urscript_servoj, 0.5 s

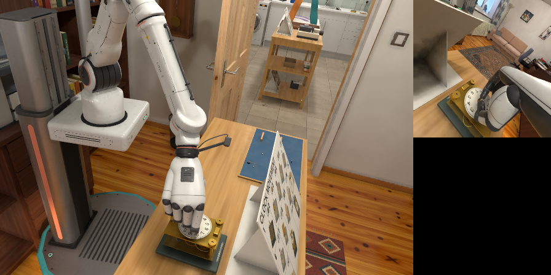R joints 34 22 123 -90 30 116, 481 -383 900, 7 -4 -100, 14 -99 5, 0, tips 25 51 155, 26 78 158, 9 64 88, -14 61 79, -31 59 72. Torso joints 564. Base. Camera 521 -917 1537, -5 84 -54, 99 13 10
servoj([0.5952, 0.3872, 2.1440, -1.5782, 0.5263, 2.0190])
rq_move(255)
set_thumb([0.025, 0.051, 0.155])
set_index([0.026, 0.078, 0.158])
set_middle([0.009, 0.064, 0.088])
set_ring([-0.014, 0.061, 0.079])
set_little([-0.031, 0.059, 0.072])
set_torso([0.564])
set_base([0.000, 0.000, 0.0000])

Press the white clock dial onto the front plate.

servoj([0.6091, 0.3952, 2.1509, -1.6399, 0.4844, 2.0541])
rq_move(254)
set_thumb([0.027, 0.063, 0.149])
set_index([0.028, 0.068, 0.152])
set_ring([-0.015, 0.062, 0.079])
